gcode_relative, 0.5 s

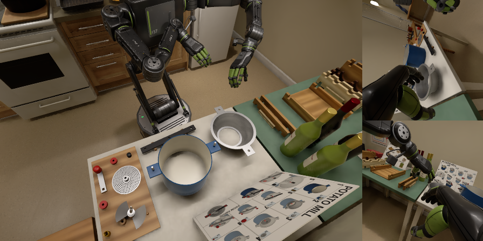R 322 120 178, 31 39 -87, 95 -6 31, 69, tips 15 7 126, 21 91 126, 4 93 125, -12 96 122, -28 95 107. L 550 159 170, 51 -7 -85, 1 100 -7, 72, tips 15 -3 124, 21 -90 126, 4 -90 125, -12 -91 121, -28 -93 108. Base. Camera 926 -447 759, -48 33 -81, 57 82 0

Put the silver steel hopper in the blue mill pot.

T1 G91 G1 X-0.5 Y-0.6 Z1.0 A0.0 B0.0 C0.0 S81.7
T2 G91 G1 X0.0 Y0.0 Z0.0 A0.0 B0.0 C0.0 S72.1
